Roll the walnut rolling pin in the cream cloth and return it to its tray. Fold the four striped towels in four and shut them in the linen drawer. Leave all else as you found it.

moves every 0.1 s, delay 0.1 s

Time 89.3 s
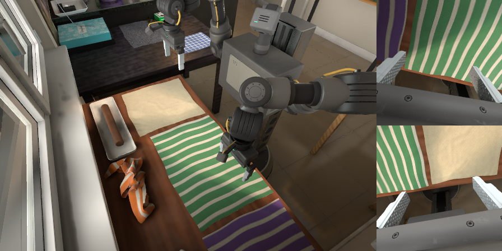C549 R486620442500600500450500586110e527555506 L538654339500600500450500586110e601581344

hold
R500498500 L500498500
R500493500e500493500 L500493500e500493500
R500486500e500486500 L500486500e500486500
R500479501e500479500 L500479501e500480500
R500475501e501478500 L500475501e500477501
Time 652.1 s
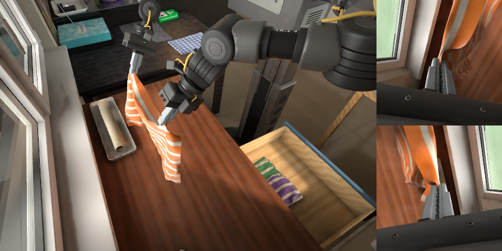C549 R449611413465580451425445463003e454551504 L481610349442580486570558542002e572542326

R494487504501500504500 L498491505499503500500
R496492502501500503500 L499494503499503500500
R497495501500499503500 L499496501
hold
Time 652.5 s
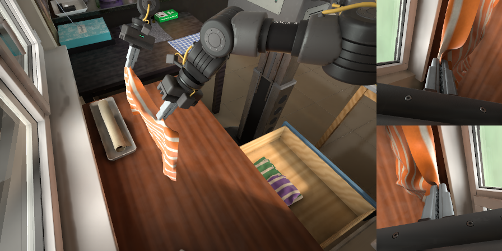C549 R446607414462579452428442462003e454547505 L480607351441580487571559539002e571539326

R500499501 L500499500500501500500
hold
hold
hold
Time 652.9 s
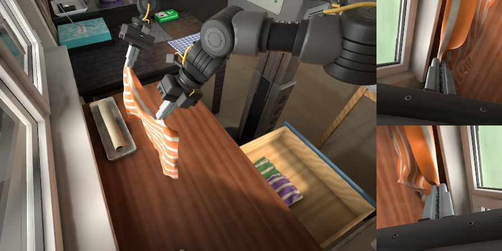C549 R446607414461578452429441461003e454546506 L480607351441580488571559538002e572539326

L500500500
hold
hold
hold
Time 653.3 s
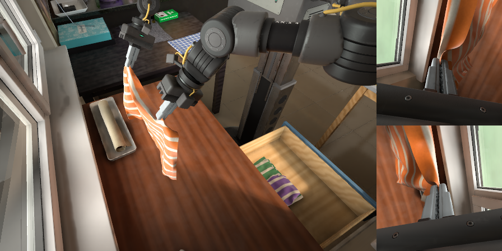C549 R446607414461578452429441461003e454546506 L480607351441580488571559538002e572539326

hold
R500500500501498502500 L501500500497503499500
R500500501502495503500 L501500500495506499500
R500499501504493504500 L500500500493509498500
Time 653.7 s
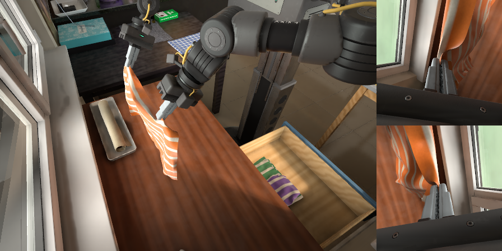C549 R446607414461578452430441461003e454546506 L480607351441580487572559537002e571539326

R499499501504492505500 L500500500492511498500
R499499501505491506500 L500499500491513498500
R500500501505490507500 L501500499491513498500
R500499501505489507500 L501500499490514498500
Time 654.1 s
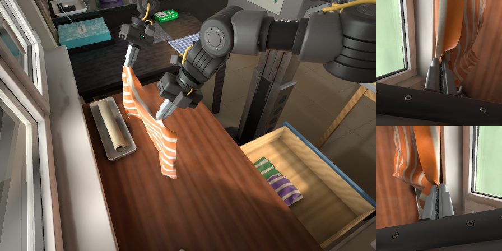C549 R445607415461579452440439448003e453545506 L480607351441580488578560516002e571538326

R500500501505489507500 L502500499489514498500
R499500502506488507500 L501499499489515498500
R499500502506488507500 L501499499489515498500
R499500502505489506500 L501500499490514498500e501493500
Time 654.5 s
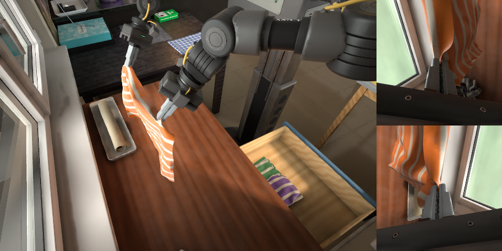C549 R445607415461578452456438435003e453544506 L480607350441580488581558491002e572537326

R500500501505490506500 L501500499490514498500
R500499501505490506500 L501499499490513498500
R500499501505491506500 L501499499491512498500
R499500501504492505500 L500499500493510499500
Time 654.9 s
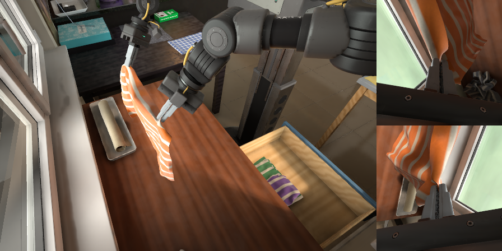C549 R445607415461579452471440426003e453543507 L481607350441580488579553469002e572535326

R500500501503493504500 L500500500494508499500
L500500500496505499500
R500499500501499501500
R500500500
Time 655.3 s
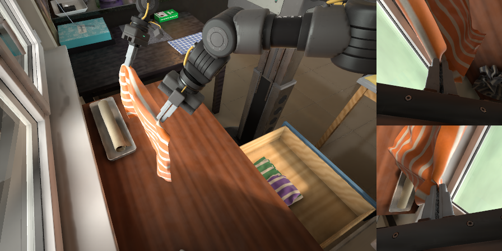C549 R445607416461579452479442422003e453542507 L481607350441580488576549457002e572534326

hold
L501500500
hold
hold
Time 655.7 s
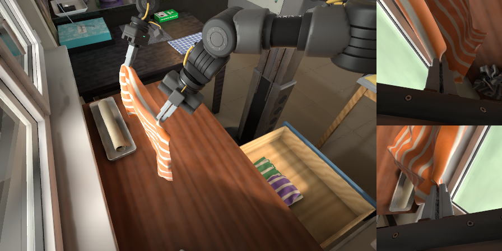C549 R445607416461579452479442421003e453542507 L481607350441580488576549457002e572534326

hold
hold
R499501500502496503500 L499501499
R498503499504492505500 L497503498501499500500
R495505498505488507500 L495506496501498501500
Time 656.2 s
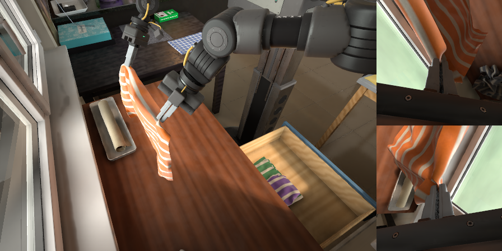C549 R445607416461579452483443420003e453542507 L480607349441580488576549458002e572534326

R494507497506487508500 L493507495501498501500
R493510498507486509500 L493509495501499501500
R494511497507486509500e500499497 L493511495502499500500
R495513498506487508500 L495513495501498500500
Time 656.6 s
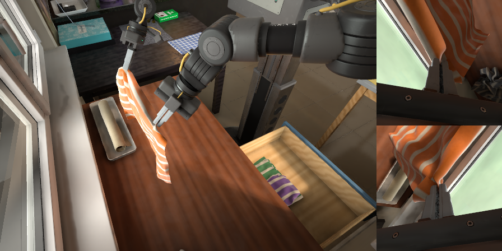C549 R442610415461579452504449414003e453543507 L478610348441580488576551460002e571537327

R497513498505489506500 L496513497501498501500
R501514501 L501514501
R505515504501498501500 L505515503500500500500
R511517507 L511517506
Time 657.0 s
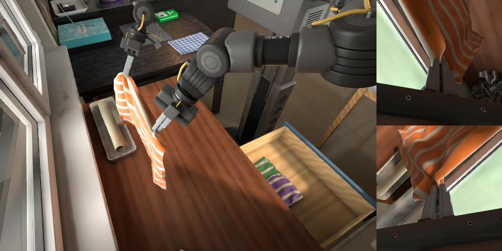C549 R441616414462579452518455412003e453544506 L477616347441579488577552463002e570541327

R515520509 L516519509500500499500
R520522512 L520521512
R522523514 L523524513e508511497
R524525515501500499500 L525525514
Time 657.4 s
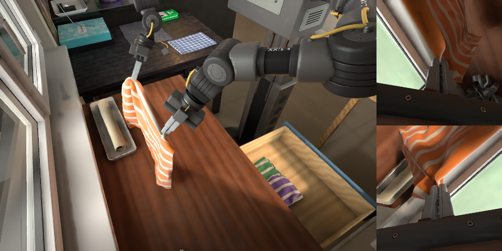C549 R448624418462579452518455413003e453550508 L483624351441580488577551463002e572545326

R525525515 L526525515
R526526514 L525525515501500499500
R524525514 L524525514
R523525514 L523525513
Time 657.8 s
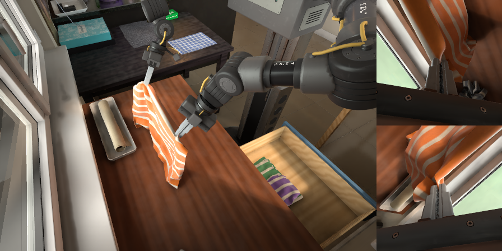C549 R458634424462579452518456412003e454557510 L493634357442580489578551464002e576551325

R522525513e502518504 L522525513
R522526513e504519503 L522526513499500501500
R522527514e504521505 L523527513
R523527514e506524506 L523527514
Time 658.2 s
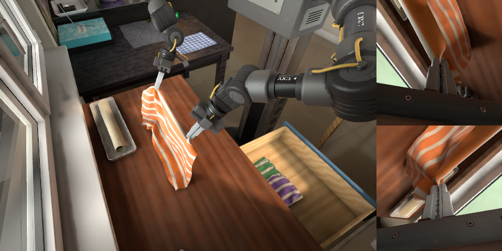C549 R467644429462579452518456412003e455565511 L502645362442580488578551463002e580559324

R523527514500499501500e506523507 L523526514
R523527514 L523527514
R523526514499500501500 L523526513
R523525513 L523525513e514522503
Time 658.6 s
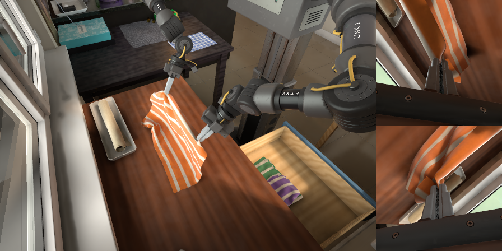C549 R476655434462579452519456412003e458574513 L511655367441580488578551463002e585568325

R523525513 L523525513499501501500e514522504
R522523512499500501500 L521523513499500502500e514523505
R522523513 L521523513499500502500e514524507
R521523513499499502500e507511489 L522523513499500502500
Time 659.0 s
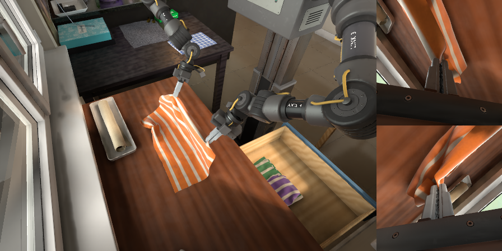C549 R485665440461578451518455413003e461582515 L520665373441579487577552463002e590577327

R522523512499499502500e510515487 L522523513
R522523513499500502500e512518482 L522523513499500502500
R521521512499500502500e515519477 L521522513499500503500e516530514
R520521512499500502500e520529486 L521522513e521532516
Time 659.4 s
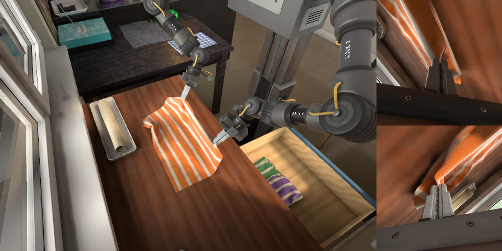C549 R494675445459577450520455413003e464587510 L529675378439578487576553462002e595587330

R519519510498500502500e527539501 L519519511499500503500e519528516
R518518511498501502500e530542509 L518517511498500503500
R515515510498501503500e528536507 L517515510
R509510506e519522503 L510510507
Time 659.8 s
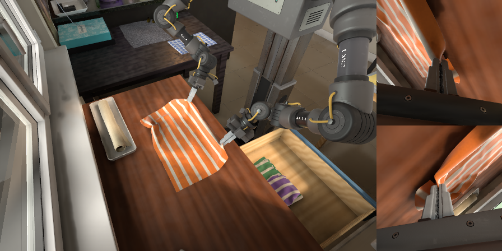C549 R502682450458575450521454414003e474601510 L537682382436576486574555461002e602598336

hold
hold
R500500499
L500499500
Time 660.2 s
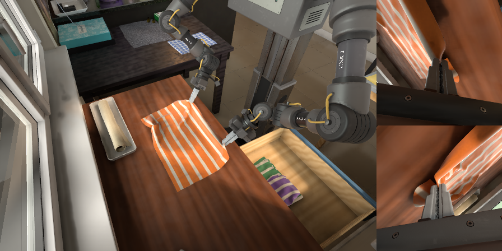C549 R503684450456574449521454414003e478606510 L539684383436576485574555461002e603601339

hold
hold
hold
R504501502e505506502 L504501502500500501500e507506503
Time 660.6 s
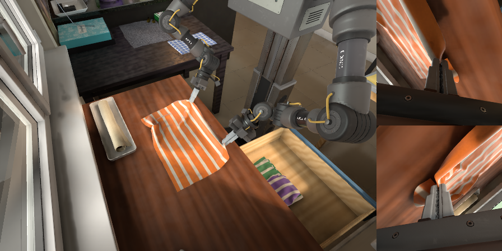C549 R503684451456574449521453414003e479606510 L539684384436576485574555461002e603601339

R509502505e511513504 L509502505e513510506
R515503508499500501500e520521506 L515503508499500502500e519514510
R518503509e526525512 L517503509498501502500e518514512
R517505509499500502500e529527523 L517505508498501502500
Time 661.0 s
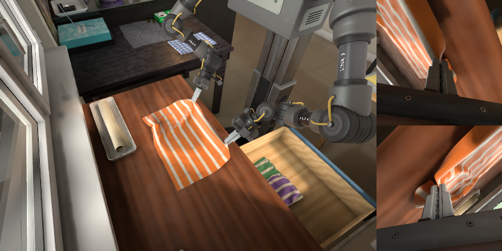C549 R507685453456574449521453414003e482611512 L543685386435575485573556461002e607604341

R512506508499500502500e527524531 L512506506498500502500
R505509504499500502500e520516526 L506510503499500502500
R500512502499500502500e512509516 L502512502
R500512500e508505510 L500512500500500501500
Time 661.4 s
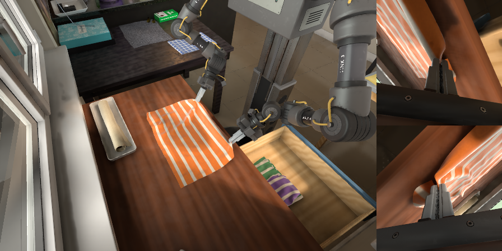C549 R512688455454572448522453415003e492620521 L547688388433573484571557459002e612609345

R500511500499499501510e506504508 L500510500500500501510
R500506500499500501506 L500506500500500501507
hold
hold
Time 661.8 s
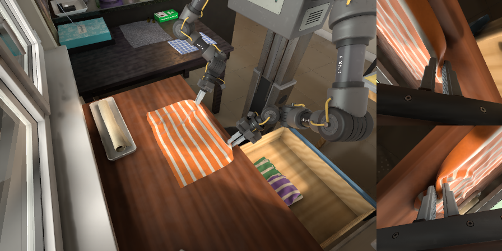C549 R511691455453571447523452415009e495622525 L547691388432572484571558459012e611610346

L500500500500500500497
R500500500
L500500500500500500506
hold
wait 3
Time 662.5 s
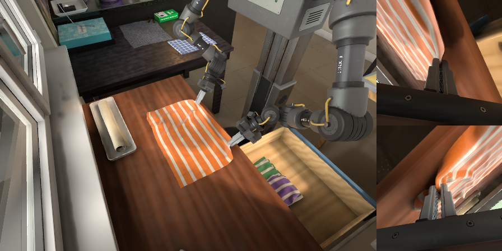C549 R511691455453571447523452415007e495622525 L547691388432572484571558459003e611611347

hold
R500500500500500500509 L500500500500500500508
hold
hold
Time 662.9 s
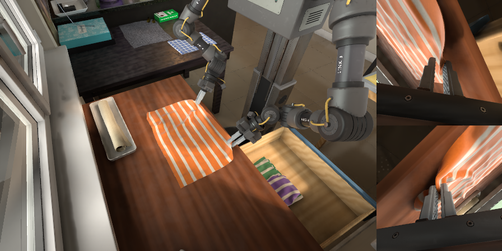C549 R511691455453571447523452415007e495622524 L547691388432572484571558459016e611611347

hold
R500500500500500500504 L500500500499500500504
hold
R501499501500500500504 L501499500500500500504
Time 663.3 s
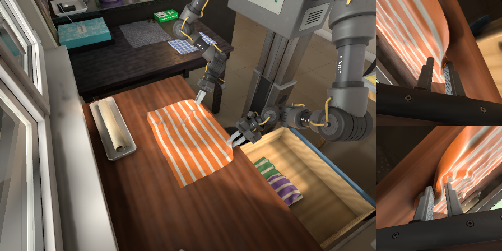C549 R511691455453571447523452415020e495622524 L547691388432572484571558459020e611611347

R503494503e503502508 L504494501
R505488506e508505515 L507488502
R507485508e512507519 L510485503
R508485508500500500500e515507521 L510484502
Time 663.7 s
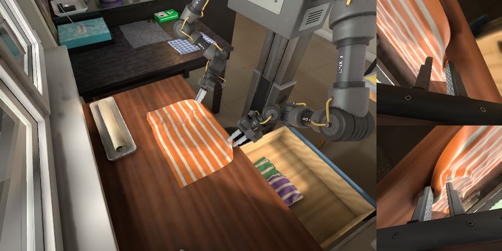C549 R512689456453571447523452415024e497622527 L548689388432572484571558459024e613610346

R507485508e519508526 L510485502e514499500
R506486507e521508527 L509486502e519500501
R503491505e515506519 L506491501e515501502
L502496501
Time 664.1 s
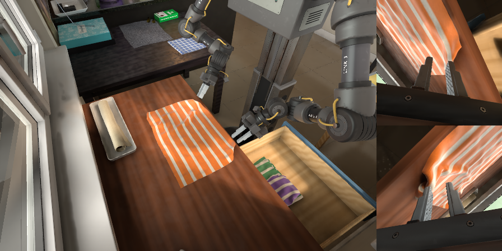C549 R515683459454571447523452415024e504625537 L552683389432572484571557459024e618610346

hold
hold
hold
R499499500500503497503e504501504 L499500499502498498503
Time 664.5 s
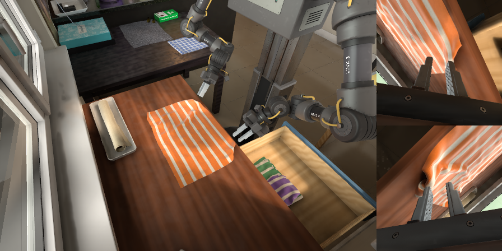C549 R515682460454571447523452415024e505626539 L553682389432572484571558459024e620610346

R498499500500506495505e507502508 L498499498503496496505
R494500499501508492500e508501510 L495499496505494495500
R491501498501509491500e505500509 L493500494506493495503
R488500498501510490500e502499508 L490501492506492494500
